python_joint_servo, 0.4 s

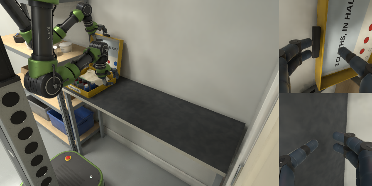R joints -10 -23 123 0 -100 10, 398 -180 166, 64 0 -77, 77 0 64, 26, tips 0 -22 145, 12 21 147, -12 21 146. L joints -12 13 109 -2 -110 11, 635 130 319, 79 0 -62, -62 0 -79, 46, tips 0 32 145, 12 -31 147, -12 -31 146. Torso joints 779. Base. Camera -318 -882 718, 68 49 -54, 59 -81 2
right.servo_j([-0.175, -0.404, 2.151, 0.004, -1.748, 0.178])
right.gripper.move(0.026)
right.move_thumb(0.000, -0.022, 0.145)
right.move_index(0.012, 0.021, 0.147)
right.move_middle(-0.012, 0.021, 0.146)
left.servo_j([-0.210, 0.223, 1.907, -0.044, -1.922, 0.187])
left.gripper.move(0.046)
left.move_thumb(0.000, 0.032, 0.145)
left.move_index(0.012, -0.031, 0.147)
left.move_middle(-0.012, -0.031, 0.146)
torso.move(0.779)
base.move(0.000, 0.000, 0.000)

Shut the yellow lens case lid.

right.servo_j([-0.176, -0.405, 2.151, 0.004, -1.748, 0.179])
right.move_thumb(0.000, -0.022, 0.146)
right.move_middle(-0.012, 0.021, 0.147)
left.servo_j([-0.212, 0.239, 1.895, -0.044, -1.926, 0.187])
